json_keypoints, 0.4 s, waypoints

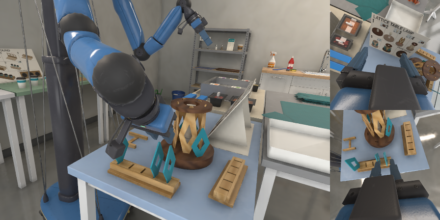R 500 -464 204, 18 70 -69, 97 -26 0, 28. L 582 200 435, 65 -2 -76, -3 -100 0, 94. Camera 580 -894 409, -17 94 -31, 98 20 7
{"right": {"points": [477.9, -547.9, 286.4, 476.8, -457.6, 203.8, 523.4, -470.0, 203.7]}, "left": {"points": [503.4, 202.1, 526.3, 580.1, 142.6, 435.5, 583.5, 256.5, 435.3]}}

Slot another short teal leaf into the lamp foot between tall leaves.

{"right": {"points": [476.8, -548.2, 214.6, 475.7, -458.1, 131.8, 522.3, -470.5, 131.7]}, "left": {"points": [503.3, 202.3, 465.1, 579.9, 142.7, 374.4, 583.4, 256.7, 374.2]}}
